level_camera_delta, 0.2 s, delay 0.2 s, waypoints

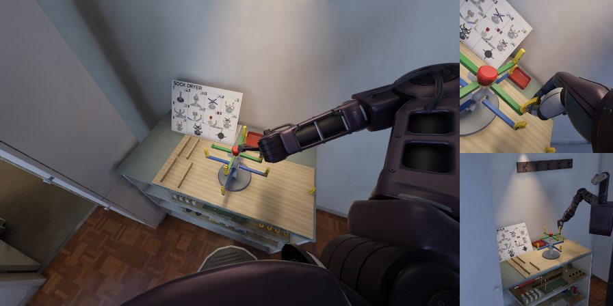R 119 453 338, 0 100 7, 28 -7 96, 2, tips 13 28 104, 13 47 106, 6 37 53, -8 36 47, -18 35 43. Base. Camera 713, 0 80 60, 100 0 0

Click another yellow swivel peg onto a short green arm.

R503510499500500500498t501512496i502486495m500500500r500500500l500500500 B500500500
